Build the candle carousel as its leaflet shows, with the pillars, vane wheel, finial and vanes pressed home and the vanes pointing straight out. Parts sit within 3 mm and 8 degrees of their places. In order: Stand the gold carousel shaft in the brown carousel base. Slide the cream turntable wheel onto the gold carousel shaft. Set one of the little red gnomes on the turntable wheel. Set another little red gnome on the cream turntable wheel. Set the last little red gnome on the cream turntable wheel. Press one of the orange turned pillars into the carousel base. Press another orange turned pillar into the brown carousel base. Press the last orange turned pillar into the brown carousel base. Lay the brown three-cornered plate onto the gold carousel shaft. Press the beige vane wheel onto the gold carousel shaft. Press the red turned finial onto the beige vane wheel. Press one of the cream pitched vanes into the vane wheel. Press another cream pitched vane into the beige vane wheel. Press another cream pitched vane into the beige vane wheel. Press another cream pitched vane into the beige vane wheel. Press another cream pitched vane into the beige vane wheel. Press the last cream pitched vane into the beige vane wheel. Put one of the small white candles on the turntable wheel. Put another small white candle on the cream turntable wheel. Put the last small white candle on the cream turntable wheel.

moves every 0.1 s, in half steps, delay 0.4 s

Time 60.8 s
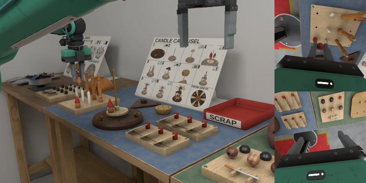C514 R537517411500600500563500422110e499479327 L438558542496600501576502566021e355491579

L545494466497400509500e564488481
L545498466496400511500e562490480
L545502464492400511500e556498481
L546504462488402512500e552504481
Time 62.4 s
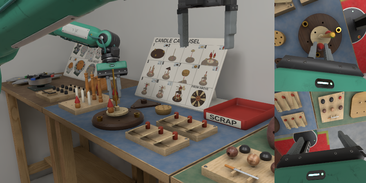C514 R537517410500600500563500422110e499479327 L477571509507593464401502484021e391495568

hold
hold
hold
L496498503
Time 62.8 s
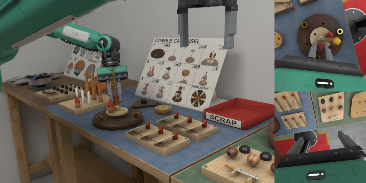C514 R537517410500600500563500422110e499479327 L477573508508593464401502484021e391497568

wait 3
L496500501
L496504503
L496508503500500498500
L496510503
L496510501
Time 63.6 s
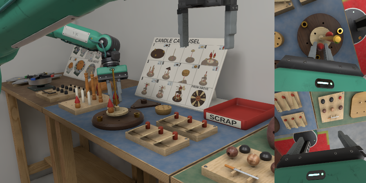C514 R537517410500600500563500422110e499479327 L477573508508593464401502484021e391497568

L496510501
L498510498
L498508498
hold
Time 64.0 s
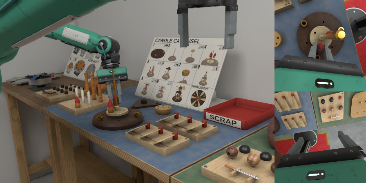C514 R537517410500600500563500422110e499479327 L476575509509593464401503484021e391498569

hold
L496500501500500500513
hold
L498498500
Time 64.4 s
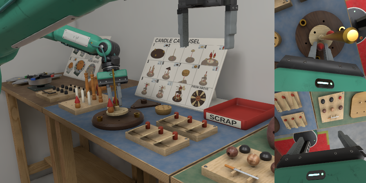C514 R537517410500600500563500422110e499479327 L476578509509593464401503484021e391499569

hold
hold
hold
L493474509
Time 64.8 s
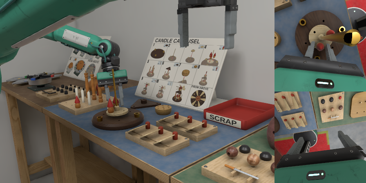C514 R537517410500600500563500422110e499479327 L476578509508593464401503484034e391499569

L489446520502502500500
L479424532508520501500
L468416538514540502500
L457432535520564499500
L452458528524586496500e499466494
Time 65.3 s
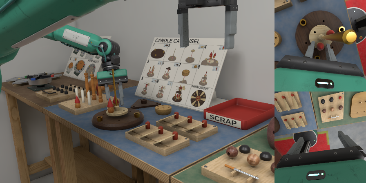C514 R537517410500600500563500422110e499479327 L476576509509593464401503484034e390498569

L453474524525596494500
L455484522523596490500
L456490517516596489500
L458494515512596488500
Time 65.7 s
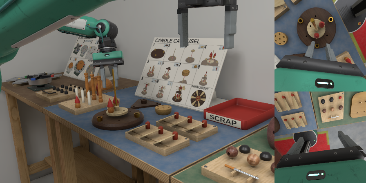C514 R537517410500600500563500422110e499479327 L470560517500596472401504514034e386489570

L460498513508598489500e468502513
L459500511504598489500e464504514
L461502508503598491500
L461504508501598496500
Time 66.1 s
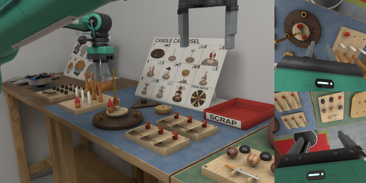C514 R537517410500600500563500422110e499479327 L461556522494599491436503577034e383485571

L461506508502598498500
L459510509502598500500e473510508
L459512507503598504500
L459512509507596505500
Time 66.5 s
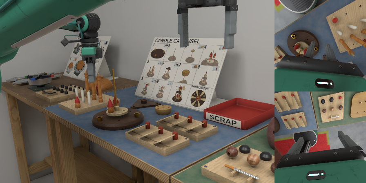C514 R537517410500600500563500422110e499479327 L453556525498600498507502600034e375486574

L461514510511596506500
L463516510513598506500e485500505
L465518510517598503500e484496503
L467518511520596499500e476502504
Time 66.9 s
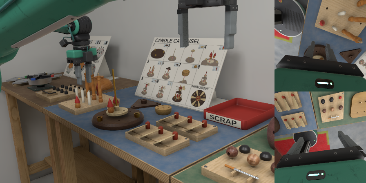C514 R537517410500600500563500422110e499479327 L445558527497600501573502568034e368489576

L470522513523594494500e466506506
L474528512525592490500e457512507
L480534513522584486500e448520506
L488542514518572487500
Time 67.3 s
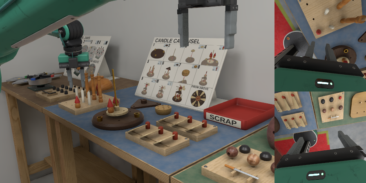C514 R537517410500600500563500422110e499479327 L437562530499599513600501500034e364490577

L500552514511544490500
L512558514
L514552514502502500500
L510536511
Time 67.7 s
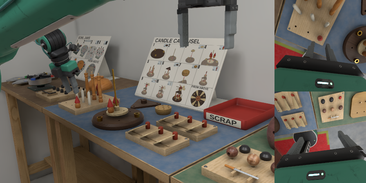C514 R537517410500600500563500422110e499479327 L432568532519595524577500436034e354492580

L503518504
hold
hold
hold
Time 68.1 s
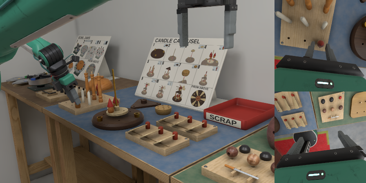C514 R537517411500600500563500422110e499479327 L434580536528593524563501422034e352499581

L498498500500500500466
hold
hold
hold
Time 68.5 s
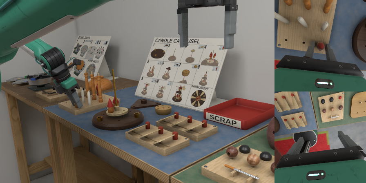C514 R537517410500600500563500422110e499479327 L435583536528593524563501422034e353501581

hold
hold
L498472500
L502442500500496500500
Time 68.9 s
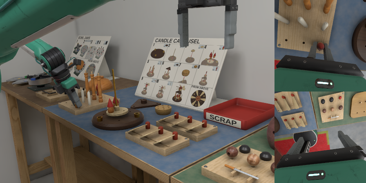C514 R537517411500600500563500422110e499479327 L435582536528593524563501422022e353501581

L523416502500484500500e519452495
L545402503500470500500e553442487
L569402499500456500500e584444480
L582410495498444500500e605448471
L589418487498436500500
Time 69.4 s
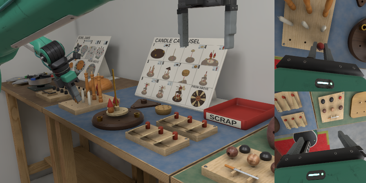C514 R537517411500600500563500422110e499479327 L436574536527593525565501424021e352498580

L592424479498428500500
L592432469500422500500
L593440458500416498500
L591452447499410496500
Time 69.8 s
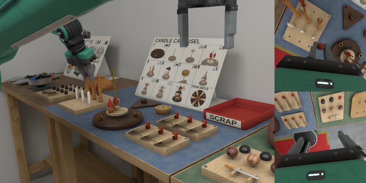C514 R537517411500600500563500422110e499479327 L452554536516593532588501453021e368485576

L587466435500406498500e618484406
L576490423500404498500e608480395
L563514415499404496500e590502406
L539550417501414496500
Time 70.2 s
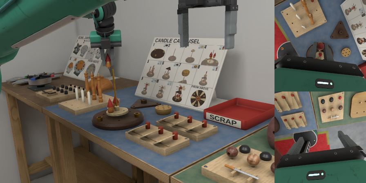C514 R537517410500600500563500422110e499479327 L473540527494594535599501514021e395478562

L515582431501428496500
L493600455499450496500
L476602478498470498500
L471592495500486498500
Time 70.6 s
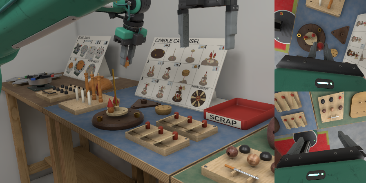C514 R537517410500600500563500422110e499479327 L489540508473594523565500576021e418475540

L474576502
L481554505500498500500
L485536505
L490518504
